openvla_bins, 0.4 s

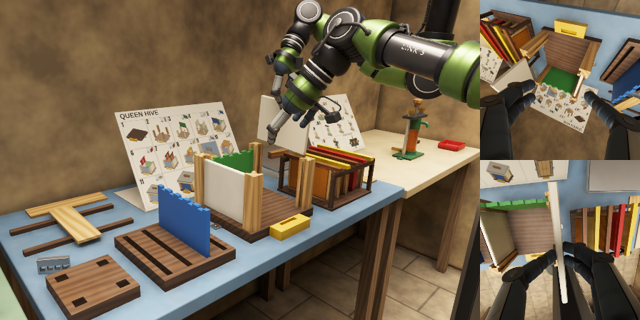R 128 -159 1029, -1 91 40, 73 -27 63, 5, tips 0 -12 144, 12 10 146, -12 10 146. L 102 -68 795, -18 51 84, -74 50 -46, 74, tips 0 46 145, 12 -45 147, -12 -45 147. Base. Camera 455, 3 -96 -29

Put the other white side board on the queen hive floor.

129 138 129 128 129 130 0 128 128 128 128 128 128 128 128 128 128 128 128 128 128 128 152 128 128 128 128 128 128 128 128 128 128 128 128
